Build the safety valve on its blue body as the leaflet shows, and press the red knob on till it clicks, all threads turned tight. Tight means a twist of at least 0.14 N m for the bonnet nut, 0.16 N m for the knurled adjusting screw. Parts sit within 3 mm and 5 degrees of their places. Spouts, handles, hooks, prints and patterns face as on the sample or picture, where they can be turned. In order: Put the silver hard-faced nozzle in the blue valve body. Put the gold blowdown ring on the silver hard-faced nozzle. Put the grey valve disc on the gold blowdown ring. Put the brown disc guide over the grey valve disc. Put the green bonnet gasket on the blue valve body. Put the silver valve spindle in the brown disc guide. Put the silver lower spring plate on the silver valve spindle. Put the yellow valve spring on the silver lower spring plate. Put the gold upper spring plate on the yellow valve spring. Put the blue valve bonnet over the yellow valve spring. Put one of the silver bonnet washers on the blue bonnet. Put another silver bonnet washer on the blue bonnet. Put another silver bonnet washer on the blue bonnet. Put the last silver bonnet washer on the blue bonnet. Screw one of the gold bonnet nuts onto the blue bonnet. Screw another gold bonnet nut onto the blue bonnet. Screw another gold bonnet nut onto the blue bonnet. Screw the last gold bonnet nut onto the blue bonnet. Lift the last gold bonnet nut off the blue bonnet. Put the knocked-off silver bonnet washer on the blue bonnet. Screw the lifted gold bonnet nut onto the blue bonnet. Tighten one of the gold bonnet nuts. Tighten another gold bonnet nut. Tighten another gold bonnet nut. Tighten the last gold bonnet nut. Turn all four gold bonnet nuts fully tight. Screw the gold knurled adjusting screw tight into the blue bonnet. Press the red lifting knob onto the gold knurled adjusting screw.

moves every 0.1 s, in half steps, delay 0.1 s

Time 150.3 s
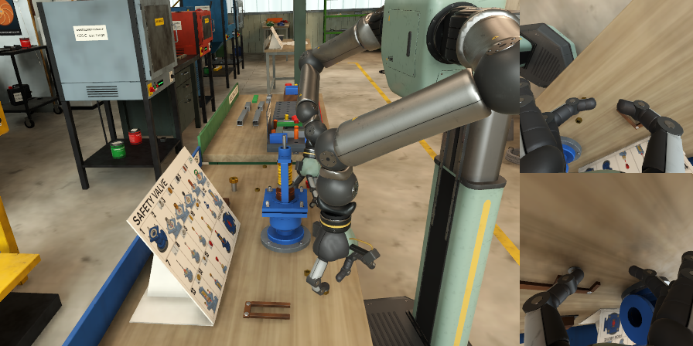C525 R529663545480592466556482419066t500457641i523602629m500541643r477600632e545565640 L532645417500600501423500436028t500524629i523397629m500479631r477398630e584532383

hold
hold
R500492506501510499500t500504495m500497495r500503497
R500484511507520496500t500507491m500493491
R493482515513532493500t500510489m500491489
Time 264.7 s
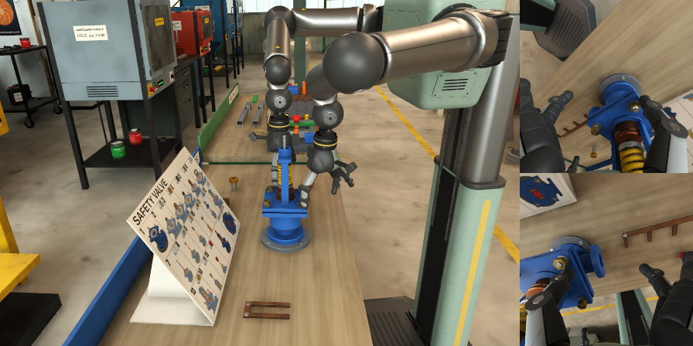C525 R508629526500600500526499596098t500442645i523602629m500557647r477602629e514524591 L534630490495600506423500436100t500560645i523398629m500442647r477399630e538531418

hold
hold
hold
R500500494
R496500487
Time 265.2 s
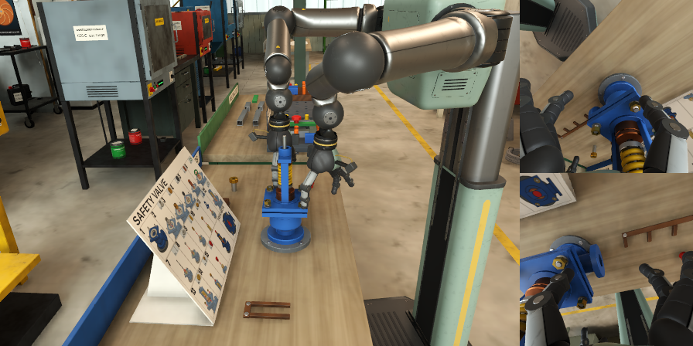C525 R509629526500600500526500596099t500441645i523602629m500557647r477602629e514524591 L535630490495600505423500436100t500560645i523398629m500442647r477399630e538531418

R492500477
R485498473
R475498483t500499499
R467500501
R470500524t500499500
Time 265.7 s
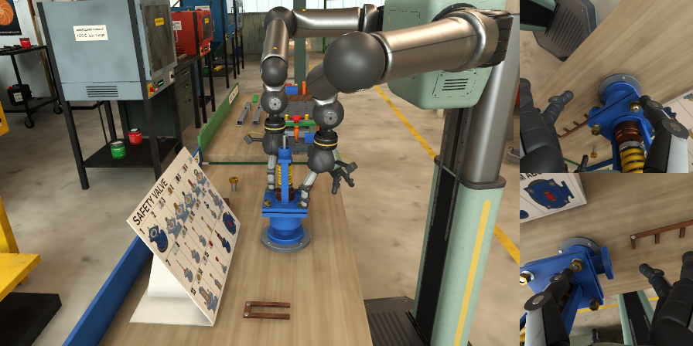C525 R504629521500600500526500597100t500440645i523602629m500557647r477602629e514524586 L535630490495600506423500436100t500560645i523398629m500442647r477399630e538531418

R478500538
R496500542t500503501
R515500538
R529498519t500504501
R538500499t500504500
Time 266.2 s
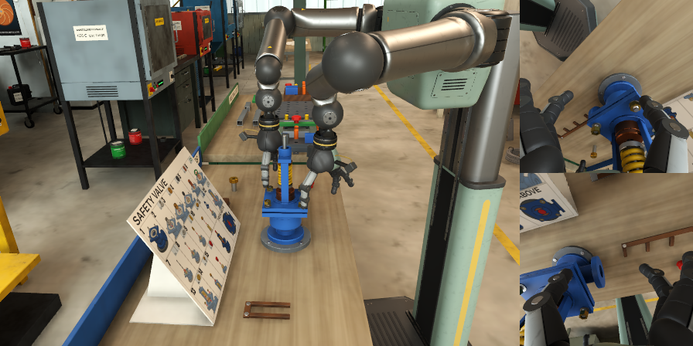C525 R502629530500600500527500596101t500439645i523602629m500557647r477602629e514524592 L535630490495600505423500436100t500560645i523398629m500442647r477399630e538531418

R537500478t500502500e498498480
R525498468
R508498462t500498500
R491500464t500495500
R472500480t500494499
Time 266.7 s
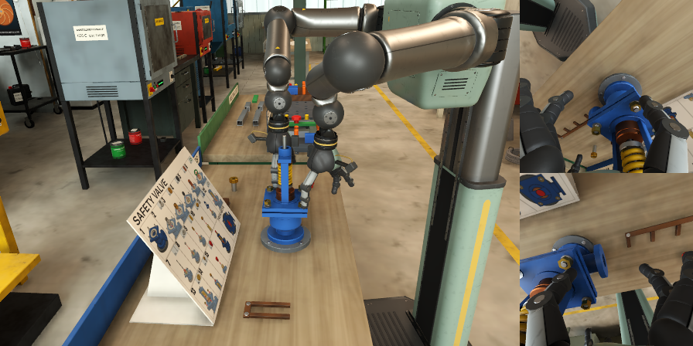C525 R508629523501600501526499597095t500445645i523602629m500557647r477602629e514524588 L535630490495600505423500436100t500560645i523398629m500442647r477399630e538531418

R465498498t500494499
R467498521t500496499
R475498538
R494500542t500501500
R514500537t500504501
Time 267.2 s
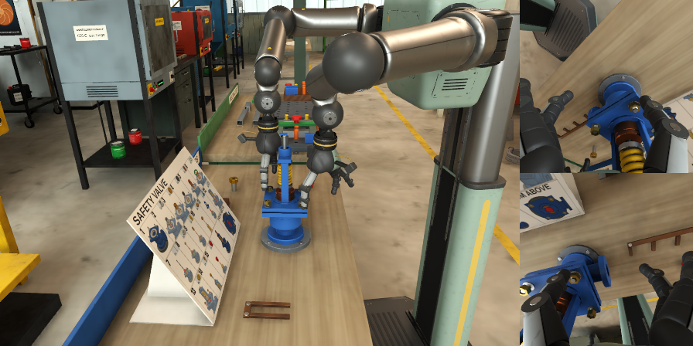C525 R500629526500600500526500596104t500436644i523602629m500557647r477602629e514524588 L534630490495600506423500436100t500560645i523398629m500442647r477399630e538531418

R529498519t500504501
R537498501t500504501
R537498478t500503501
R527498465
R509500461
